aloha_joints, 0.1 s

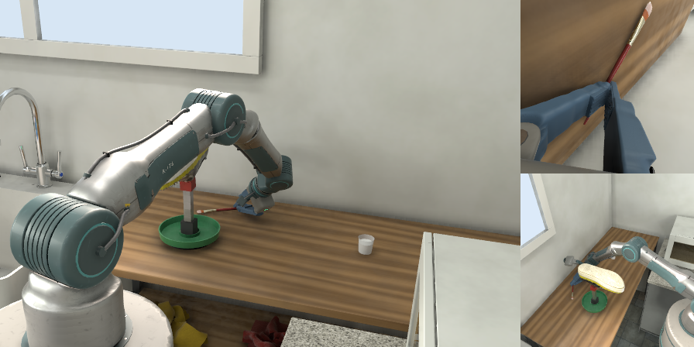R joints 4 69 63 -114 -47 158, 820 117 10, 35 64 -68, 33 59 74, 0. Torso joints 266. Base. Camera -499 -574 692, 84 40 -36, 44 -90 3
[0.062, 1.206, 1.092, -1.987, -0.814, 2.754, 0.00, 0.266, 0.000, 0.000, 0.000]

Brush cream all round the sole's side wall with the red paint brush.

[0.103, 1.212, 1.085, -2.029, -0.887, 2.712, 0.00, 0.266, 0.000, 0.000, 0.000]
